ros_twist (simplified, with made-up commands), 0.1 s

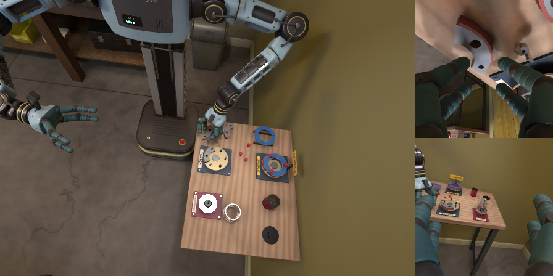R 531 -101 307, 15 99 -7, 95 -12 29, 112, tips 19 -66 131, 19 66 131, -19 66 131, -19 -66 131. L 357 271 39, 34 -26 -91, 59 80 -1, 31, tips 19 24 131, 19 -24 131, -19 -24 131, -19 24 131. Base. Camera 803 239 906, -44 4 -90, -10 99 9

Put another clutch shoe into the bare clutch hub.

right_twist: {linear: {x: 0.000, y: 0.000, z: 0.000}, angular: {x: 0.00, y: 0.00, z: 0.00}}
right_gripper: {position: 0.112}
right_thumb: {thumb_x: 0.000, thumb_y: 0.000, thumb_z: 0.000}
right_index: {index_x: 0.000, index_y: 0.000, index_z: 0.000}
right_middle: {middle_x: 0.000, middle_y: 0.000, middle_z: 0.000}
right_ring: {ring_x: 0.000, ring_y: 0.000, ring_z: 0.000}
left_twist: {linear: {x: 0.007, y: -0.002, z: -0.027}, angular: {x: 0.00, y: 0.00, z: 0.00}}
left_gripper: {position: 0.032}
left_thumb: {thumb_x: 0.000, thumb_y: 0.000, thumb_z: 0.000}
left_index: {index_x: 0.000, index_y: 0.000, index_z: 0.000}
left_middle: {middle_x: 0.000, middle_y: 0.000, middle_z: 0.000}
left_ring: {ring_x: 0.000, ring_y: 0.000, ring_z: 0.000}
cmd_vel: {linear: {x: 0.000, y: 0.000}, angular: {z: 0.00}}
